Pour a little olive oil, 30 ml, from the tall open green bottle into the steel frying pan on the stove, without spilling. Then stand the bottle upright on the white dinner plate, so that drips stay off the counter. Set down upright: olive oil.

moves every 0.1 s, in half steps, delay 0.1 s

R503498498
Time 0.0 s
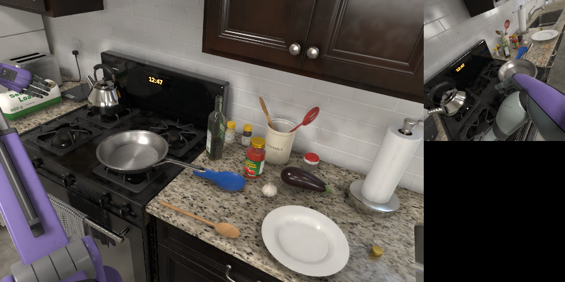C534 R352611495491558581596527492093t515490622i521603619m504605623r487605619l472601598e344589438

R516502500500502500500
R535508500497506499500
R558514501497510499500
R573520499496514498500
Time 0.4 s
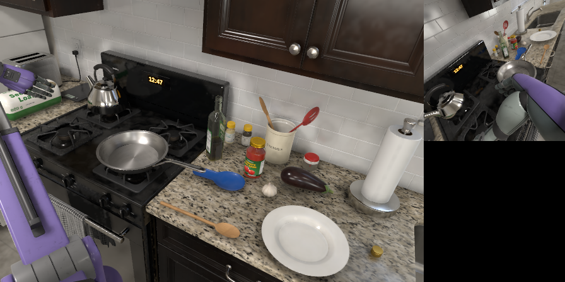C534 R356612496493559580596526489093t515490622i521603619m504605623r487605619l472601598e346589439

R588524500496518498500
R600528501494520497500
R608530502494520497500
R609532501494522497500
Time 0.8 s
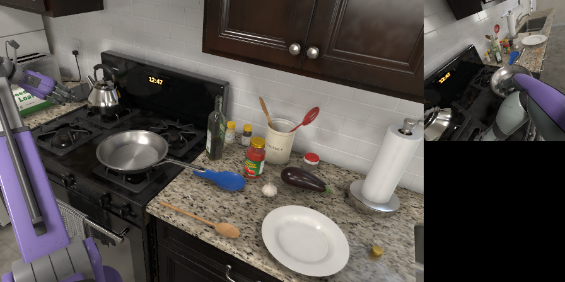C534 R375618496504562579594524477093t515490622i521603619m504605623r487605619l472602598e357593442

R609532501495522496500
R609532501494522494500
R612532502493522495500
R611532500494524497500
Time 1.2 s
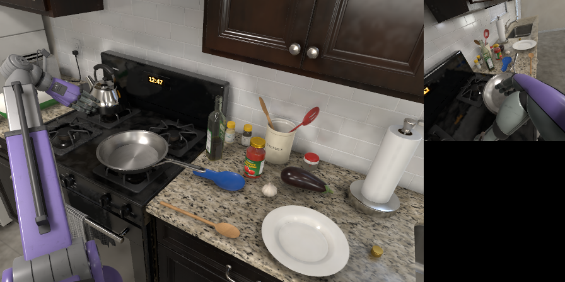C534 R397625497517564575590520462093t515490622i521603619m504605623r487605619l472602598e371599447

R609532501495524496500
R608530502495522496500
R609530501495522496500
R609532501494522497500
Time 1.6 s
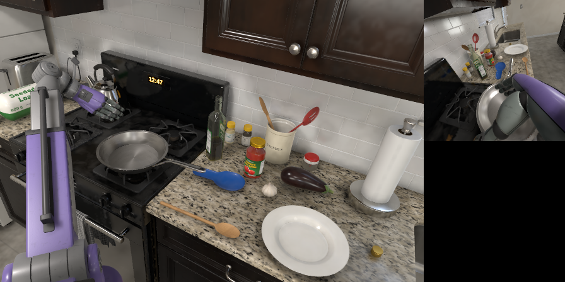C534 R420631497529567569584516448093t515490622i521603619m504605623r487605619l472602598e386605453

R609532501495522496500
R608530502494522494500
R609532501494522494500
R609532501495522496500
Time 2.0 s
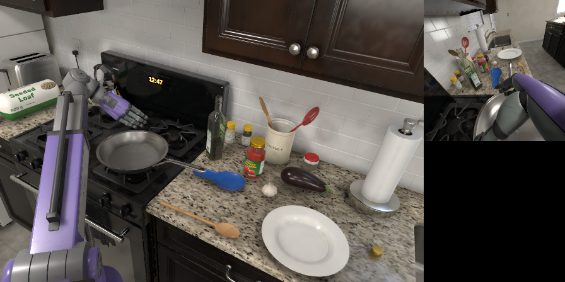C534 R442638498541568561576511435093t515490622i521603619m504605623r487605619l472602598e402611459

R608532502495522496500
R608530502495522496500
R608530502495522496500
R608530502495522496500
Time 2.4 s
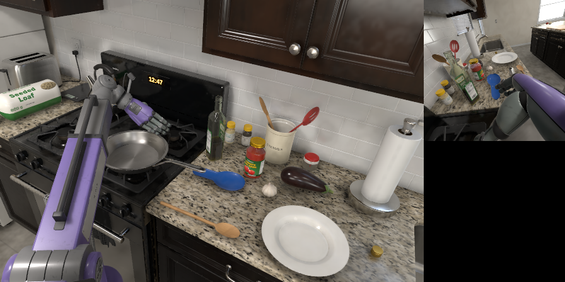C534 R465645498552569551565507424093t515490622i521603619m504605623r487605619l472602598e418618467

R600530501495520496500
R595528500495518496500
R586526501495518496500
R576524499498516497500
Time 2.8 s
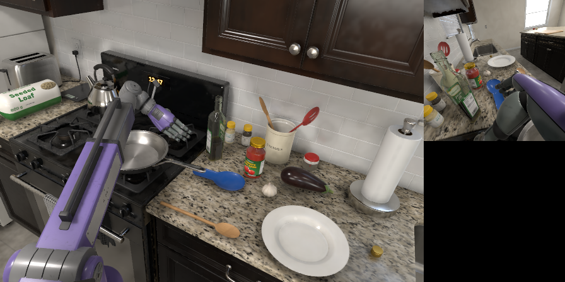C534 R486652498560569541554503416093t515490622i521603619m504605623r487605619l472602598e435624474

R566520498498514497500
R555516498498510497500
R537510499499506498500
R518504499500504500500
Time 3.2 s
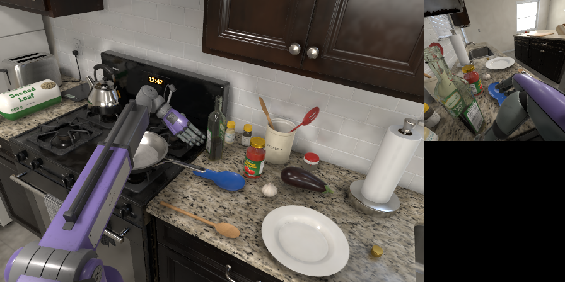C534 R499656498565568534547500411093t515490622i521603619m504605623r487605619l472602598e447628480

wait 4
R499498498
hold
R501496497
hold
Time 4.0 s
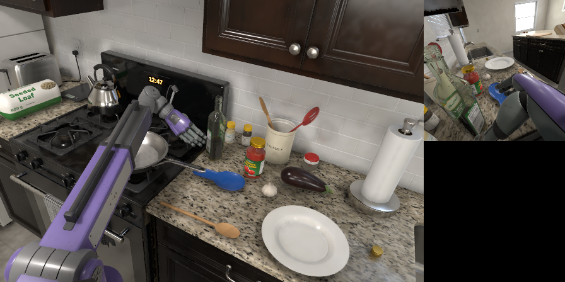C534 R500656498565568534545500411093t515490622i521603619m504605623r487605619l472602598e448629481

R501498497
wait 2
R506504503
R517510509
R529520513
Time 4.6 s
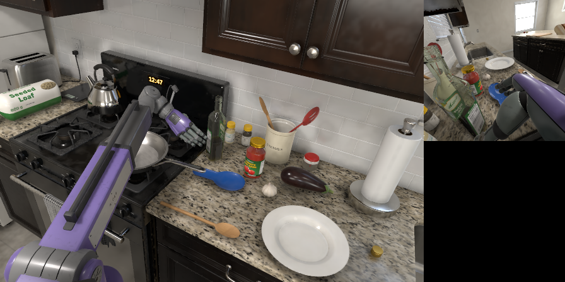C534 R500656498565568534545500411093t515490622i521603619m504605623r487605619l472602598e449629481

R537526520
R542526524499498498500
R545522525
R545516522
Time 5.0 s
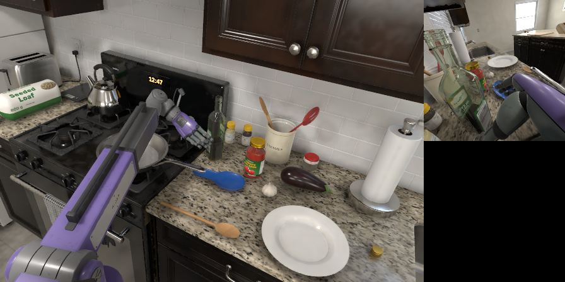C534 R507661503565568533546500411093t515490622i521603619m504605623r487605619l472602598e455633485

R542510520
R537504515t500504500i500497501m500496500r500496500l500498501
R533502513t500505500i500496501m500495500r500495500l500497502
R525500511t500505500i500496501m500495500r500495500
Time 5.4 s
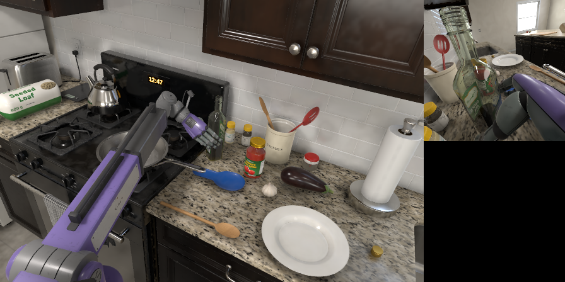C534 R516664507565568533546499411093t515491622i521603619m504604623r487604620l472601599e462636490

R519498509t500505500m500495500r500496500
R512498505r500497500l500497501
Rl500497501
Ri500499501l500498501
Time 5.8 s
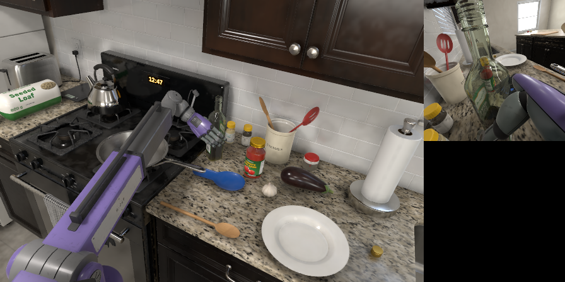C534 R520664510565568534546500411086t515498622i521599620m504598623r488598620l472598600e466636492

R501498497t500501500i500497501m500499500r500499500
hold
Rt500502500i500502500m500498500r500499500l500503499
Rt500505500i500499500m500495500r500496500l501500500
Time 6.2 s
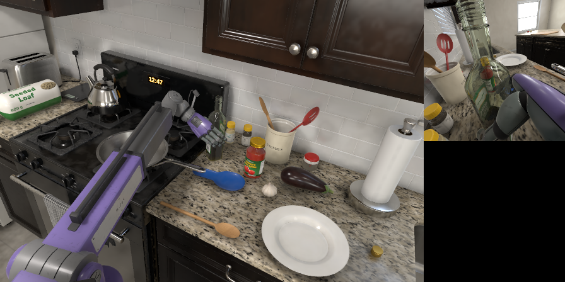C534 R520664510565568534546500411083t515499622i521596621m504596623r488597620l472596601e466636492

Rm500495500l500498501
Rt500504500m500495500r500496500
Rt500504500m500495500r500496500l500496502
Ri500496501m500495500r500496500l500496502
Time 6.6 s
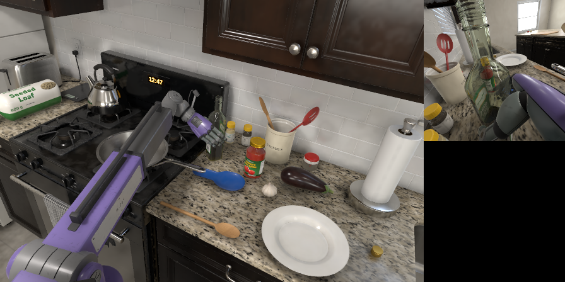C534 R520664510565568534546500411074t515504622i521595621m504591623r488592620l472595602e466636492

Rt500503500i500493502m500495500r500496500l500496502
Rt500502500i500491502m500495500r500496500l500496502
Rt500502500i500490501m500495500r500496500l500496501
Rt500498500i500499500m500495500r500496500l500496501
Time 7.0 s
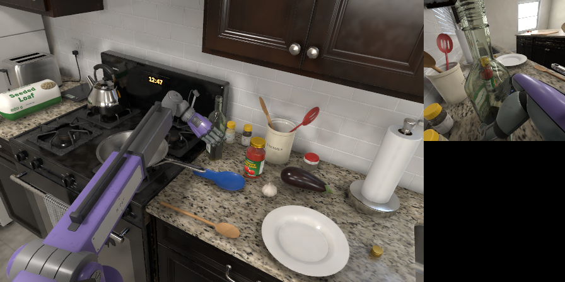C534 R520664509565568534546500411065t515506622i521588623m504584623r488587620l472589604e466636492

Rm500495500r500496500
Rm500495500r500496500l500501500
Rt500502500i500498500m500499500r500495500l500501500
Rt500517499i500489501m500496499r500495500l500497501
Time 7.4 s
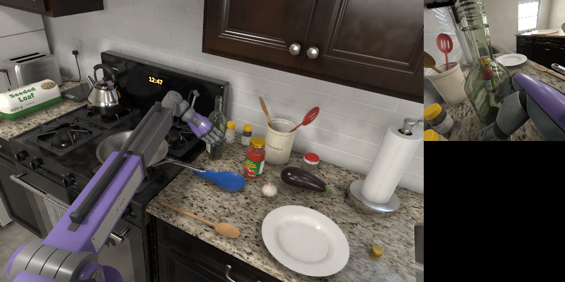C534 R520664509565568534546500411064t515505622i521588623m504580623r488582620l472587605e466636492

Rt502531495i499482500m500492498l501493502
Rt503538491i499481499m500488497r500494499l501493502
Rt502537491r500494499
Rt502539489i500483498m500486497r500494499l500496501
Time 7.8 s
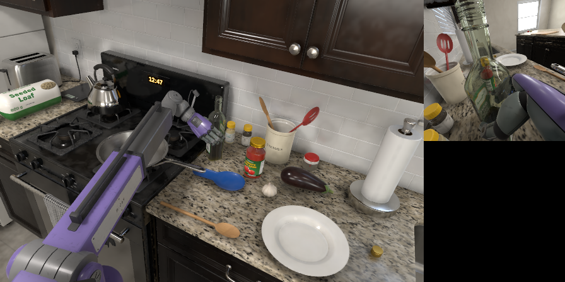C534 R520664510565568534546500411055t516510622i520580623m504580623r488579619l473581607e466636492

hold
Rt501538489
hold
hold
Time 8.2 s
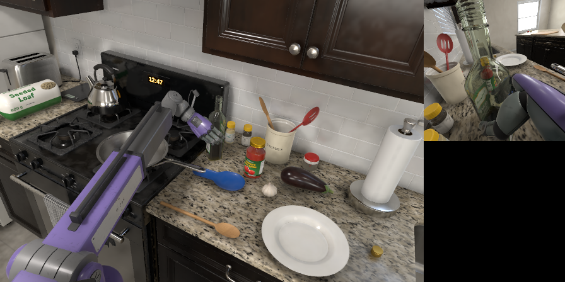C534 R520664510565568534546500411055t517510623i521581623m503580623r487579619l473577607e466636492

R501490497
R501480497t499537488i500482498m501485497
R499464498
R499454498
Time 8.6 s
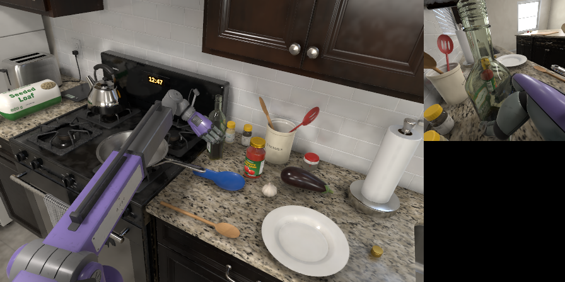C534 R520662510565568533546499411055t516511623i520581623m503580623r487579619l473577607e466635492

R498452497
R498462497
R498474497
hold
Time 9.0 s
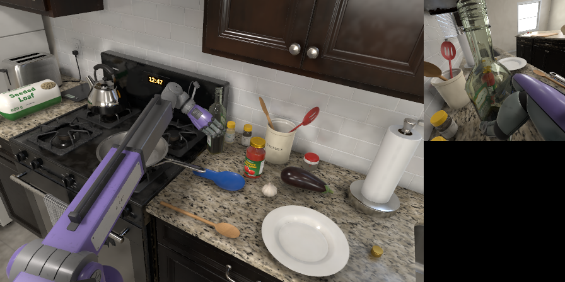C534 R520655510565568534546500411055t516511623i520581623m503581623r487580619l473577607e466628492

hold
R498492497501502502500
R489476497505504501500t499537488
R479458496513506502500
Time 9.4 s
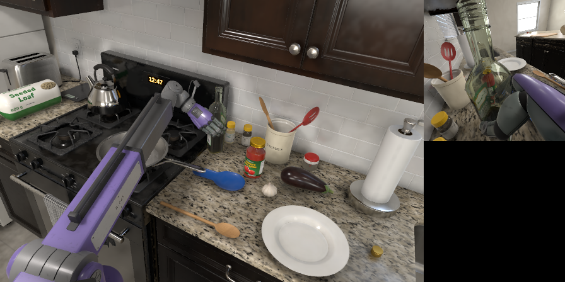C534 R520654510565568533545500411055t516511623i520581623m503581623r487580619l473577607e466627492

R464442498520510502500
R452436501525514504500
R430446506528518504500
R412464512531518505500
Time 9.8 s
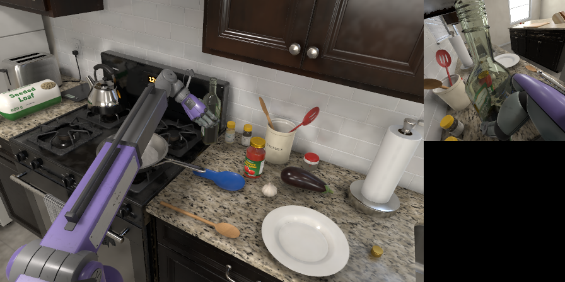C534 R512643510567564538538514409055t514511623i521581623m503581623r487580619l473577607e461617492

R398482520534520506500
R393496523535520508500
R388506526533518509500
R388510526531518510500
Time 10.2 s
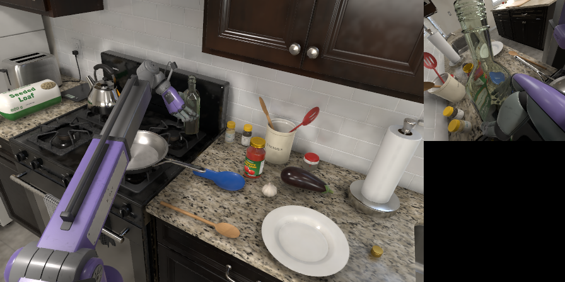C534 R491640514570558543524537410055t513511623i521581623m504581623r487581619l473577607e447611494

R386512527533518509500t503536488m501483496
R388512526533518509500
R390514525531518510500
R388514526531518510500
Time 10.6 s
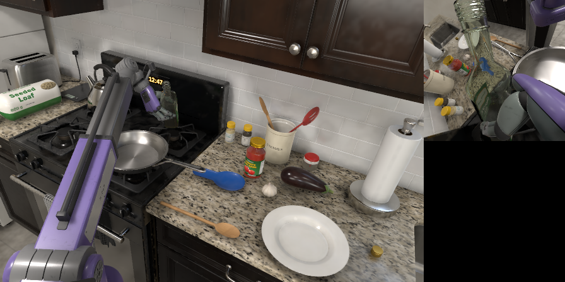C534 R468643520573552546510557419055t514511623i521581623m504581623r487581619l473577607e429610496

R392514529533516509500
R396516528535516508500
R419516529536512507500
R450516529540508505500
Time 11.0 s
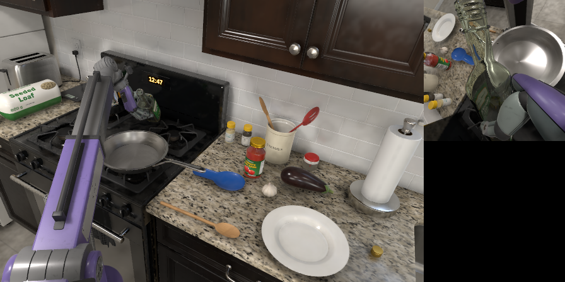C534 R447646526576545548498575433055t514512623i521581623m504582623r487581619l473577607e412611498

R479516528540504502500
R495514524540500497500
R502512520540498497500
R502510515540498497500
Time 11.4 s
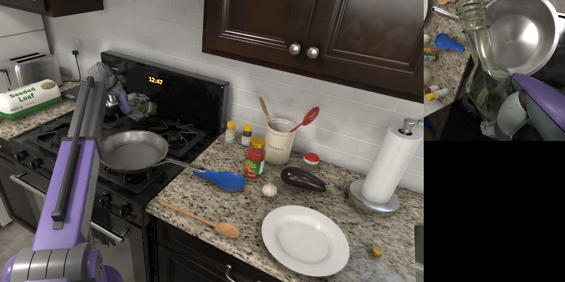C534 R442649532577530556496590456055t514512623i521582623m504582623r487581619l473577607e406615495

R503508512537498497500
R502504508533498497500t503535489
R501500506529498497500
R502496503525498499500
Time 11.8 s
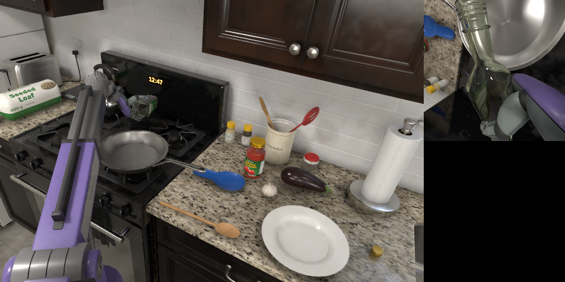C534 R443651535577515562498598479055t514512623i521582623m504582623r487581619l473577607e406621489

R501494502522500499500
R502490499520500498500
R502488499515500498500
R501488497513498499500
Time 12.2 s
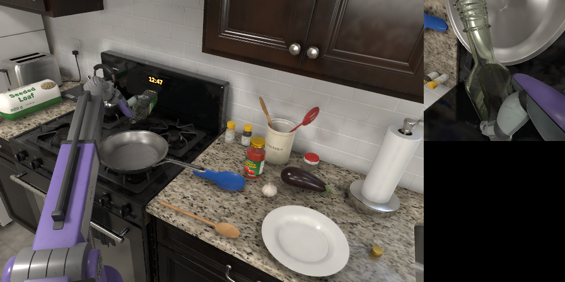C534 R443649536577505563499600494055t515512623i521582623m504582623r487581619l473577607e406624485

R502486496513500499500
R501486497512500500500
R501488497509500499500
R501490497508498498500
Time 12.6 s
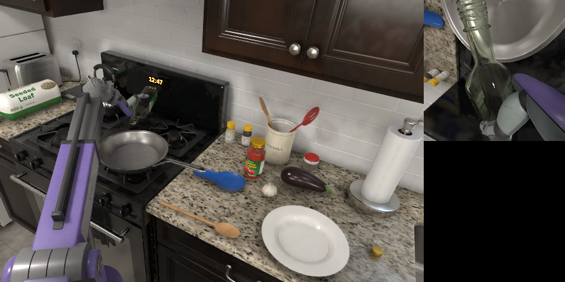C534 R443647536577499563499600502055t515512623i521582623m504582623r487581619l473577607e406625482

R502492496504500500500
Rt503538488i499475497r500495500l500499500
R502496499t503541486m500480496l500496501
hold
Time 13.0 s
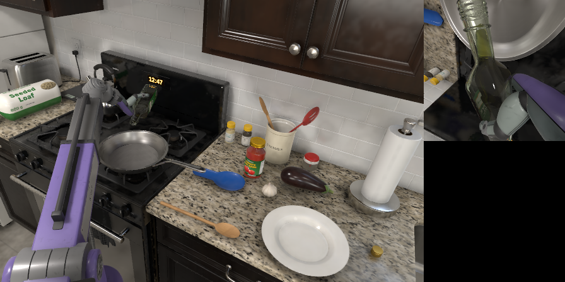C534 R443646535577497563500600504055t516512623i521582623m504581623r487581619l473577607e406625481

hold
hold
hold
hold
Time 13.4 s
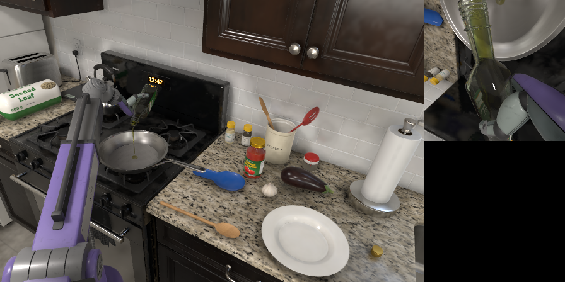C534 R443647535577497563500600504055t516512623i520582623m503581623r487580620l473574608e406625481

hold
hold
hold
hold
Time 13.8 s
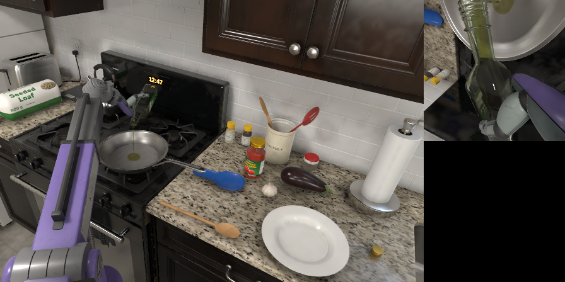C534 R443647535577497563500600504055t516512623i520582623m503581623r487580620l473574608e406625481

hold
hold
R502496496
hold
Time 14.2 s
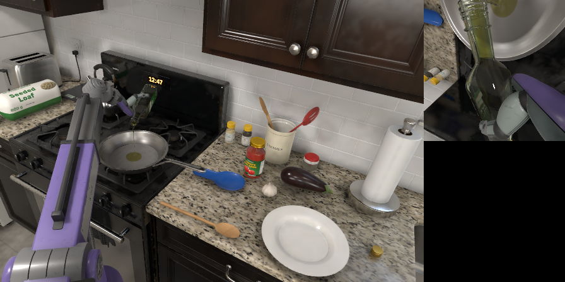C534 R443647535577497563500600504055t516512623i520582623m503581623r487580620l473574608e406625481

hold
hold
hold
hold
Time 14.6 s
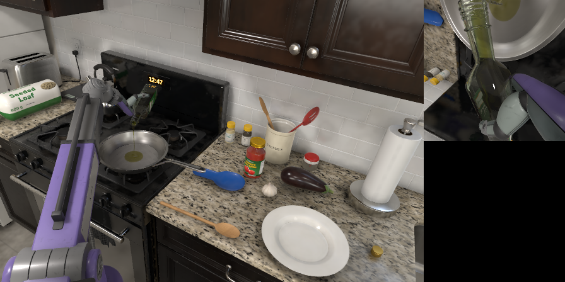C534 R443647535577497563500600504055t516512623i520582623m503581623r487580620l473574608e406625481

hold
R502496499
hold
R502504499491500501500
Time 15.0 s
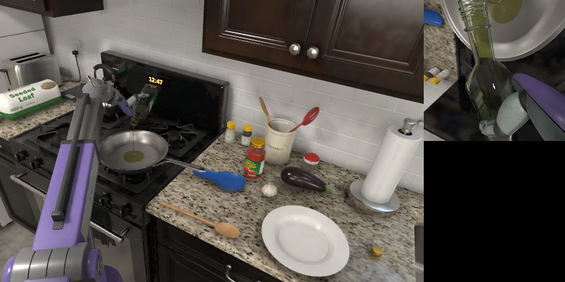C534 R443646535577497563500600504055t516512623i520582623m503581623r487580620l473574608e406625481

R501514497480500502500
R501516497474500503500t501541486r501495499l500498500
R500510496470500504500
R500502493467500503500t502541486i500475496
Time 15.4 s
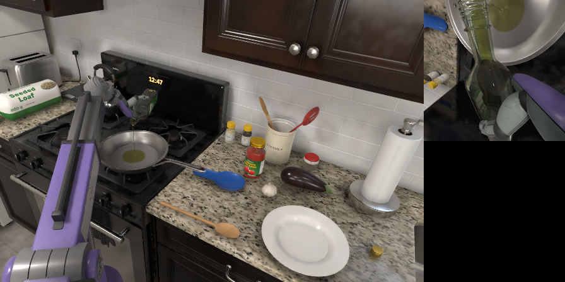C534 R443650535577507563499600490054t516512623i520582623m503581623r487580619l472573608e406624484

R499496491467500503500
R500490488468500505500l500497500
R501486486468500505500
R500484484467500503500
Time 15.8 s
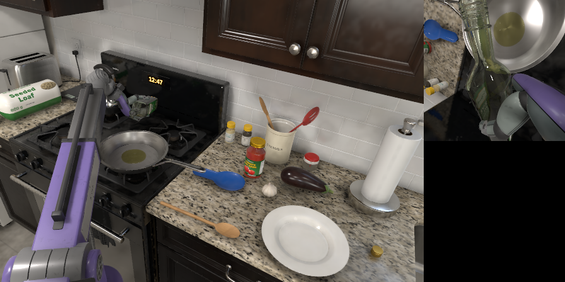C534 R443650533577523560497594467054t516512623i520581623m503581623r488580619l472572608e406620490

R499484482469502502500l501500500
R500486484476502502500
R500488488483500503500
R500492493l501498500
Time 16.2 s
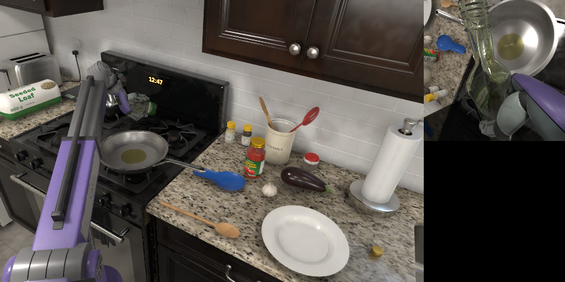C534 R442649530576536554496586449054t516511623i520581623m503581623r488580619l472573608e406615495

R500494496
hold
hold
hold
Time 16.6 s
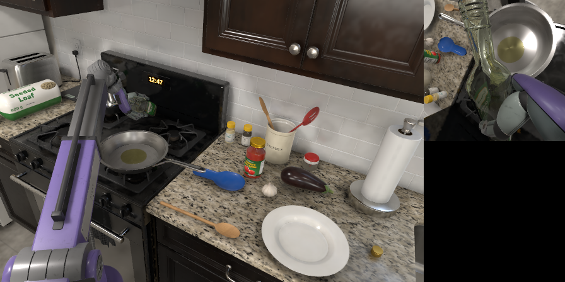C534 R442648530576538553495584446054t516511623i520581623m503581623r488580619l472572608e407614496

hold
hold
hold
hold
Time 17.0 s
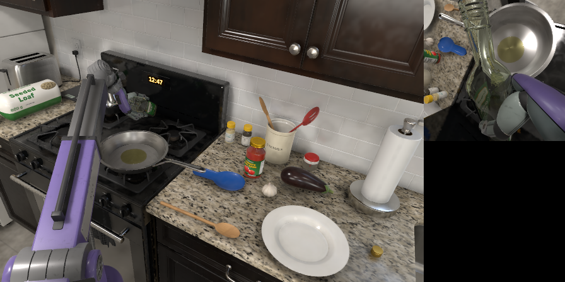C534 R442648530576538553495584447054t516511623i520581623m503581623r488580619l472572608e406614496

hold
R506492490493500500500
R515488482486500499500
R535482473478498499500
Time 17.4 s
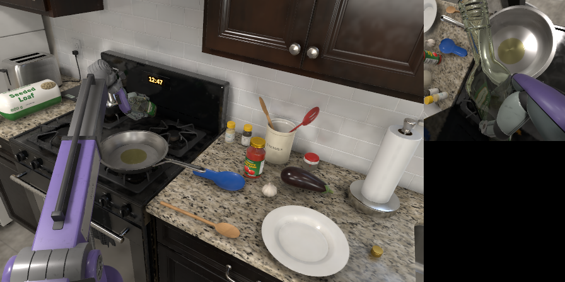C534 R443648529576539552496582444054t516511623i520581623m503581623r488580619l472572608e407613496

R557480462473494497500
R581478453470492497500
R593480445469490495500
R601482443471490494500
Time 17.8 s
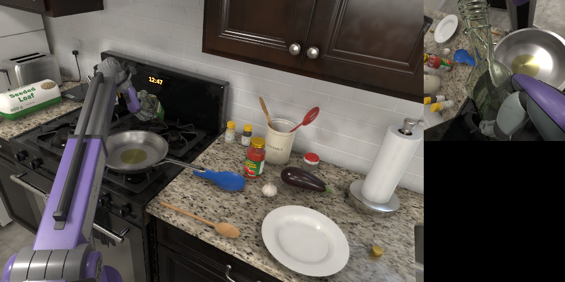C534 R456645521575547547500570428054t516511623i520581623m503581623r488580619l472572608e415611496

R602484440471488494500
R603486438471488494500
R599488435472490496500
R596490434472492496500
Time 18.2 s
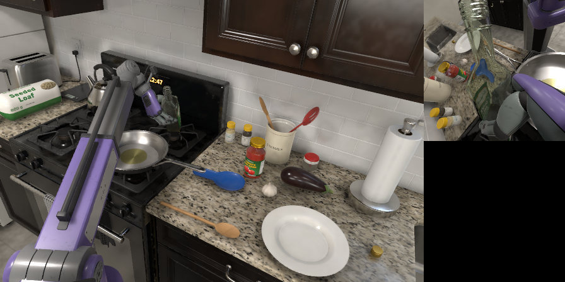C534 R476643509573554543510553416054t516511623i520581623m503581623r488580619l472572608e432611489

R595490433472492496500
R593492429470492497500
R591492426470494497500
R589494422471496498500
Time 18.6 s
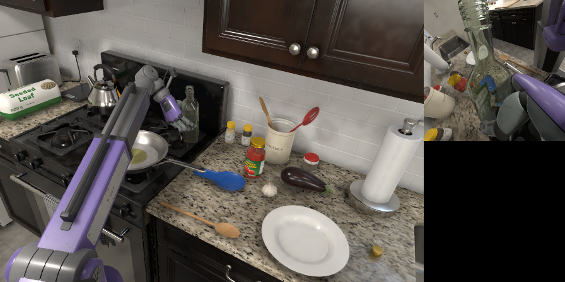C534 R496642496572560535517534408054t516511623i520581623m503581623r488580619l472572608e447612482

R588496421474498499500
R586498417475500501500
R585498416478502501500
R583498417479502500500
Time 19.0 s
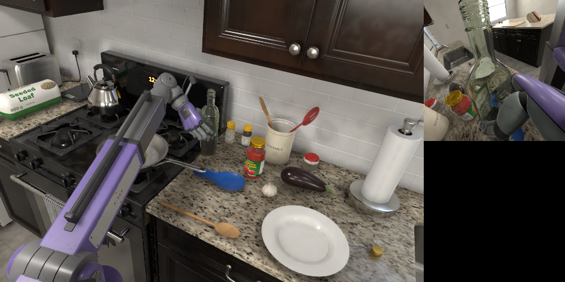C534 R514642480571566524518516403054t516511623i520581623m503581623r488580619l472572608e462614472

R580496416484504500500
R579496414487504501500
R581496413491504501500
R581496413493506500500
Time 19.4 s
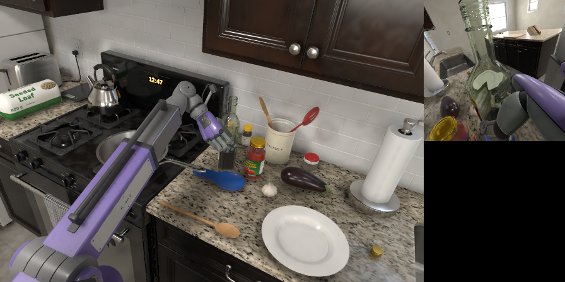C534 R531643463571569516516506401054t516511623i520581623m503580623r488580619l472572608e477616462

R579496414496506500500
R577496413497506499500
R577498411499506498500
R577498411
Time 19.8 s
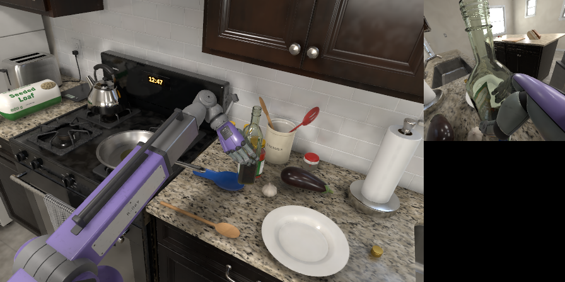C534 R548643446571569511513503401054t516511623i520581623m503580623r488580619l472572608e491617449

R577500411500506500500
R576502412500506500500
R577504413500506500500
R577506413502506499500
